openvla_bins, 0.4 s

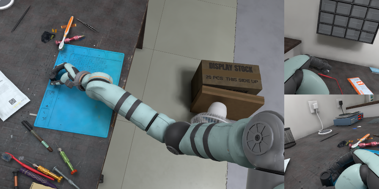R -304 -56 903, -87 33 37, -16 -89 42, 19, tips 14 22 105, 18 53 105, 3 54 105. L -264 300 454, -25 -48 84, 97 -16 20, 81, tips 13 10 103, 18 -89 104, 3 -89 105. Camera 1591, 8 -44 -89

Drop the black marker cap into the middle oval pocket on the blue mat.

137 124 123 128 128 128 154 127 116 128 128 143 128 128 141 128 128 128 128 128 128 128 255 128 128 128 128 128 128 128 128 128
